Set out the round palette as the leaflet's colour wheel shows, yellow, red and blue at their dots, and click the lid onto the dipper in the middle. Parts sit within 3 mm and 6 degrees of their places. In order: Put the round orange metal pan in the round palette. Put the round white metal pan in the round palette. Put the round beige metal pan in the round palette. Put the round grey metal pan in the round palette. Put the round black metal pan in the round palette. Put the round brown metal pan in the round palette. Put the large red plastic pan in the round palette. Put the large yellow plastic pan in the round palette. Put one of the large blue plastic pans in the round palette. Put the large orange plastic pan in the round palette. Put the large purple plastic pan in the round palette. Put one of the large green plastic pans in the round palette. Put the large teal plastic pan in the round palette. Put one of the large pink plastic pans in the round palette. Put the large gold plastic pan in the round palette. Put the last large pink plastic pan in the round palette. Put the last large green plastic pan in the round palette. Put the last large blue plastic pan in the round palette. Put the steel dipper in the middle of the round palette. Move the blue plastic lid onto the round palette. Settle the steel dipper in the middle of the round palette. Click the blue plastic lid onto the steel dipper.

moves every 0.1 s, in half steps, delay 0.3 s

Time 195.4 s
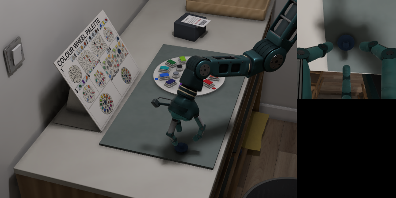C536 R522763565501600500569499572062t500461652i534519653m466520652e594712605

R494518502498500501500t500510500i491495500m510494500
R496520501t500503499i496498499m504498499
R498522501t500501500i498499500m501499500
R500520500t500501500i499499500m501500500
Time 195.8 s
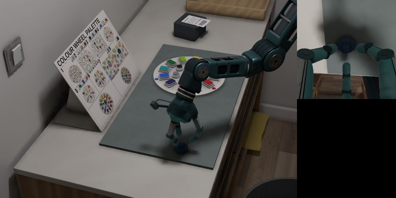C536 R521766565501600500569499572041t500472652i525514653m474515653e593712605

R500514500t500505499i494497498m506497498
R502510499t500501500i499499500m501499500
Rt500501499i497499499m502499499
Rt500504499i494497498m505497498
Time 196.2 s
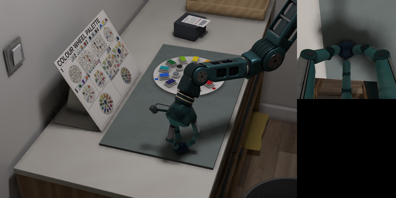C536 R520770565500600500569500572032t500476652i520512652m478513652e593712605

R500500500t500500501i499500500m500500501
Rt500503499i496498498m504498498
Rt500500501i501501502m499501502
R498500501t500503501i499499502m502499502
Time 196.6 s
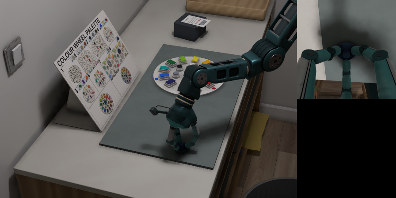C536 R520771565500600500569500572024t500479651i517510651m482511651e593712605

Rm501499502
Rt500504500i497498500m504498500
Rt500505500i495497500m505497500
Rt500505500i495497500m505497500
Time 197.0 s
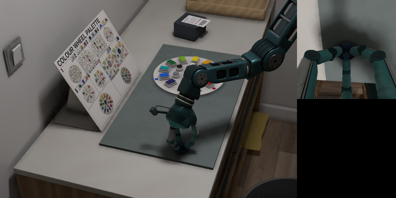C536 R520772565500600500569500572020t500482652i515509652m483510653e593712605

Rt500505500i498499500m502499500
R502500499t500504497i494497496m506496496
Rt500509495i488493492m512493492
Rt500512493i483490489m517490489
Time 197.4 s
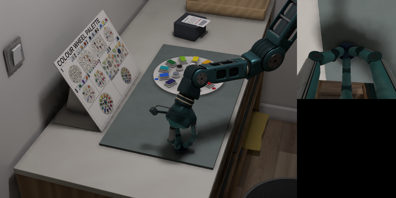C536 R520771565500600500569500572013t500486653i512507654m487508654e592712605

Ri484491490
hold
R499496503
R500480507
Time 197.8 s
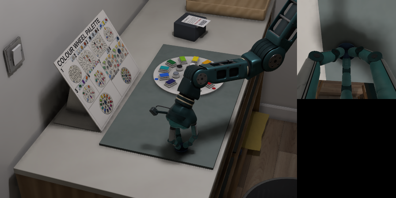C536 R520771565500600500569500572010t500487652i511506652m488507652e593712605

R502462518
R507460549502500499500
R509468581
R512472599503500501500
